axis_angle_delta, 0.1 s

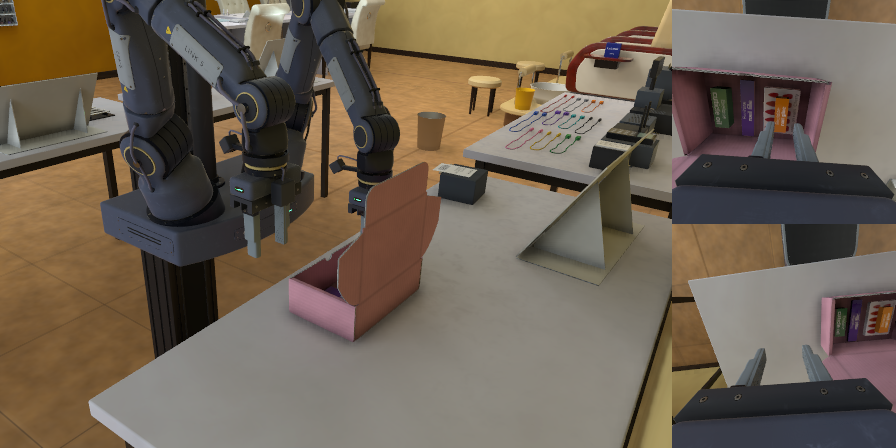R 427 -286 1001, 0 0 -100, 4 100 0, 52. L 444 12 893, 2 0 -100, 3 100 0, 27. Base. Camera 969 -885 1409, -51 75 -42, 82 58 3

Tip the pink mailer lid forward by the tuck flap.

right position: 1.3 2.7 5.8; rotation: 0.32 0.91 0.27 0.1; gripper: 1.2
left position: -4.5 2.8 1.6; rotation: -0.07 -1.00 0.00 3.1; gripper: 0.0
base: 0.0 0.0 0.0
